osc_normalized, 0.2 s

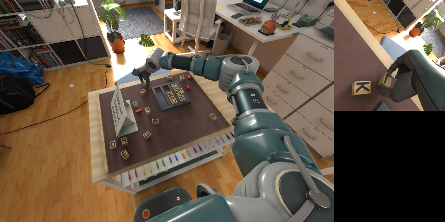R 699 -118 32, 0 1 -100, 93 36 0, 16, tips 15 25 124, 15 69 125, 6 44 74, -10 41 66, -22 39 59. Base. Camera 122 -30 549, 54 -21 -81, -36 -93 0

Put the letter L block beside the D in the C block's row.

[-0.006, 0.001, 0.052, 0.000, 0.000, 0.000, 0.69, 0.000, -0.013, 0.000, 0.000, 0.010, 0.001, 0.000, 0.000, 0.000, 0.000, 0.000, 0.000, 0.000, 0.000, 0.000, 0.000, 0.000, 0.000]
